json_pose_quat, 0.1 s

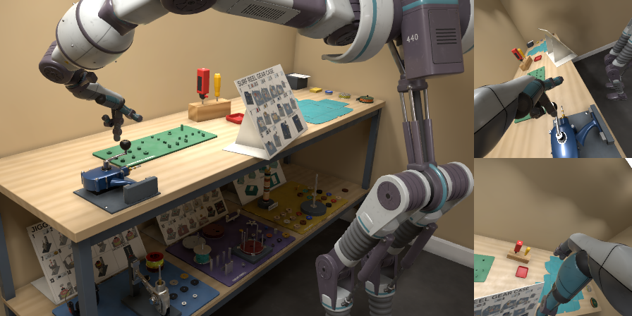R 597 67 567, 0 0 -100, 100 0 0, 119, tips 21 -14 152, 30 130 154, 6 130 155. L 307 770 165, -9 -6 -99, -58 81 1, 0, tips 82 -107 103, 24 -69 156, 8 -54 93. Base. Camera -923 989 584, 83 -42 -37, -44 -90 3
{"right": {"position": [0.597, 0.067, 0.567], "rotation": [0.000, 0.708, 0.707, 0.001], "gripper": 0.119, "thumb": [0.021, -0.014, 0.152], "index": [0.030, 0.130, 0.154], "middle": [0.006, 0.130, 0.155]}, "left": {"position": [0.307, 0.770, 0.165], "rotation": [0.055, 0.305, -0.951, 0.015], "gripper": 0.000, "thumb": [0.082, -0.107, 0.103], "index": [0.024, -0.069, 0.156], "middle": [0.008, -0.054, 0.093]}, "base": [0.000, 0.000, 0.000]}

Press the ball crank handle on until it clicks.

{"right": {"position": [0.597, 0.068, 0.567]}, "left": {"position": [0.304, 0.779, 0.158], "rotation": [0.038, 0.302, -0.953, 0.008], "thumb": [0.038, -0.053, 0.097], "index": [0.022, -0.070, 0.155]}}
